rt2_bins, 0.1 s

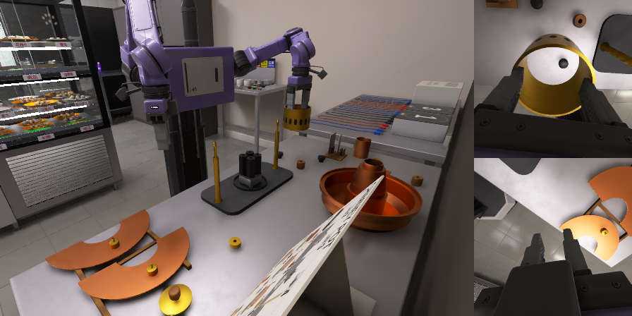R 430 -340 221, 0 0 -100, 84 -55 0, 30. L 441 236 228, 0 0 -100, -1 -100 0, 80. Base. Camera 1035 -588 455, -70 58 -41, 65 76 -2

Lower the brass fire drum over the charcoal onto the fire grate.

0 128 128 128 128 128 128 173 130 116 141 128 128 129 17 128 128 128
